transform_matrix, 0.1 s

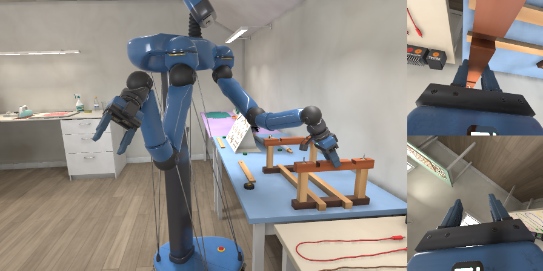R 166 -725 1207, 13 -75 -65, 44 63 -64, 60. L 685 -72 1010, 41 25 -87, -53 85 0, 32. Base. Camera 682 -1190 1371, -45 86 -23, 89 46 -3
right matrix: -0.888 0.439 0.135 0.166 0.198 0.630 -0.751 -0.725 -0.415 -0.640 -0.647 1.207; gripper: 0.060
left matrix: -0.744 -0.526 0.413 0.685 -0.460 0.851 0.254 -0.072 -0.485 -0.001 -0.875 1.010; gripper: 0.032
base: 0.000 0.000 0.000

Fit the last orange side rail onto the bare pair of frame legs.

right matrix: -0.889 0.439 0.134 0.167 0.198 0.631 -0.751 -0.725 -0.414 -0.640 -0.647 1.207
left matrix: -0.744 -0.526 0.413 0.686 -0.460 0.851 0.254 -0.072 -0.485 -0.001 -0.875 1.007; gripper: 0.052
